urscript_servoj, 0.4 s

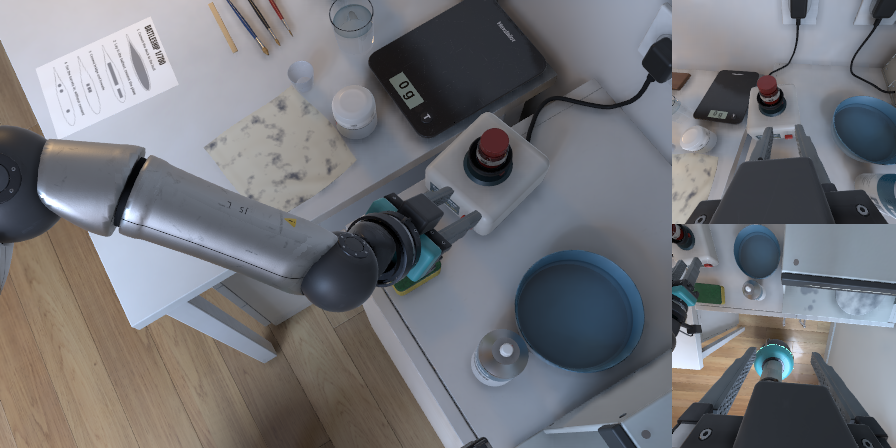R joints 119 18 -102 70 -63 97 -129, 459 -53 1107, 0 0 -100, 0 -100 0, 80. L joints 100 37 -121 89 48 -53 89, 608 210 914, 69 17 -71, 23 -97 -1, 31. Torso joints 213. Camera 437 20 1602, 6 34 -94, 86 -50 -12
servoj([2.0821, 0.3115, -1.7880, 1.2222, -1.0977, 1.6906, -2.2533]) # right
rq_move(0) # right
servoj([1.7371, 0.6508, -2.1042, 1.5584, 0.8310, -0.9319, 1.5488]) # left
rq_move(156) # left
set_torso([0.213])

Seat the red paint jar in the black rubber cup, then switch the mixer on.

servoj([2.0827, 0.3124, -1.7879, 1.2247, -1.0979, 1.6899, -2.2519]) # right
servoj([1.6201, 0.5992, -2.1294, 1.5129, 0.7100, -0.9067, 1.6789]) # left
rq_move(255) # left
